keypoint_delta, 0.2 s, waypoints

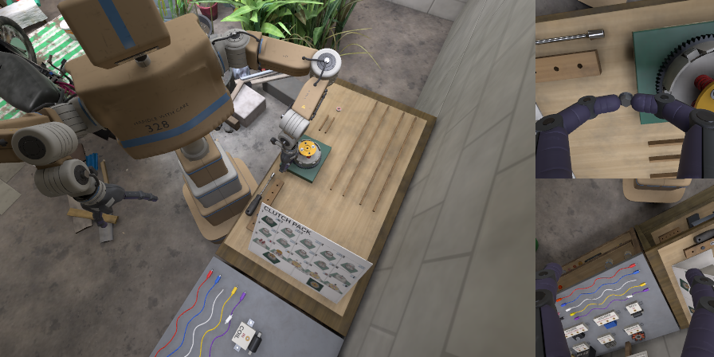R -412 687 197, 0 100 0, 87 0 49, 126, tips 0 -74 146, 0 74 147. L 49 999 478, 0 100 0, 58 0 82, 9, tips 0 14 130, 0 -12 131. Base. Camera 1961, -4 92 39, 100 4 0

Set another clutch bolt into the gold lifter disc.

R500500500500500500500500500 L518490524487501497514501505t500493496i500510494 B500500500
